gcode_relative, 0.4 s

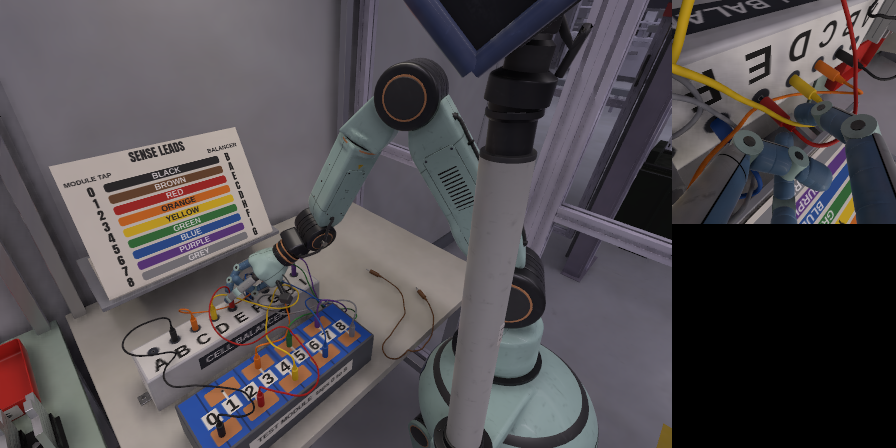R 437 313 141, 38 67 -64, 36 53 77, 28, tips 0 28 102, 16 9 147, -17 10 147. Base. Camera -166 573 742, 61 -58 -54, -68 -73 3

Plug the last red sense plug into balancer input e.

G91 G1 X0.0 Y0.0 Z0.0 A0.0 B0.0 C0.0 S1.4
M100 (index) -17.9 -9.6 -7.9
M100 (middle) 16.9 -9.2 -8.5
